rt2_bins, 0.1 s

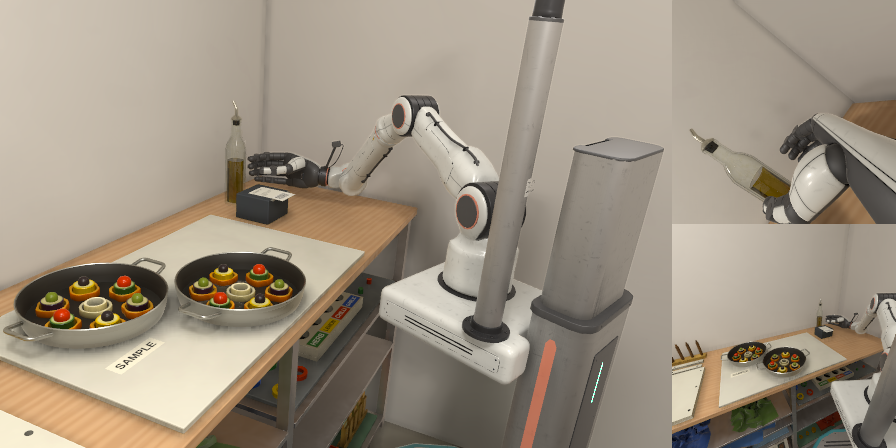R 875 -17 120, 30 95 0, 95 -30 1, 80, tips 21 16 176, 30 117 178, 5 117 178, -18 118 173, -39 121 155. Base. Camera -501 1053 599, 65 -68 -35, -70 -71 8

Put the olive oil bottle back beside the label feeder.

0 125 117 131 128 128 128 105 128 128 128 128 128 128 128 128 128 128 128 128 128 128 128 128 128 128
